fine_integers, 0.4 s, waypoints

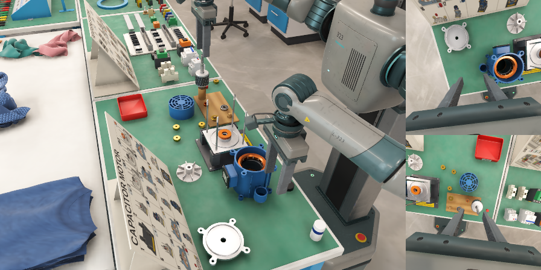R 518 -295 1054, 0 1 -100, 0 -100 -1, 56. L 519 290 978, 0 0 -100, -5 -100 0, 62. Base. Camera 878 768 1621, -24 -71 -66, -95 32 0
51801,-29464,105400,-31316,-69,-50,5600,51938,29025,97754,31361,-710,-21,6163,0,0,0

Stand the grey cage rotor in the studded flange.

51776,-31196,104972,-31398,23,-16,5700,52021,29134,97648,31378,-595,-10,6163,4,-81,-3
